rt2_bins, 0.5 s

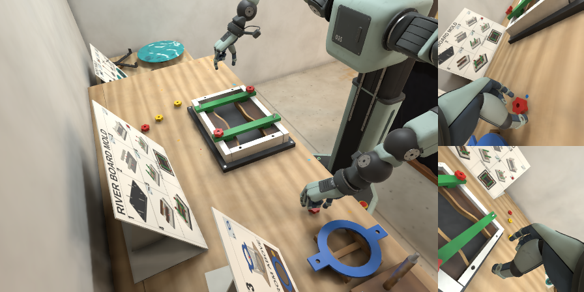R 503 -196 174, 1 1 -100, 100 -1 1, 38, tips 13 5 104, 13 74 105, 5 37 62, -8 33 55. L 495 387 27, 0 0 -100, -87 50 0, 28, tips 13 -11 105, 13 -67 105, 5 -37 63, -8 -34 56. Base. Camera 856 707 681, -23 -69 -69, -92 38 -7

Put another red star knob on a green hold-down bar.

0 128 128 128 128 128 128 136 128 128 128 128 128 128 128 128 128 128 128 128 128 128 120 128 128 128 184 128 126 128 128 130 128 128 128 128 128 128 128 128 128 128
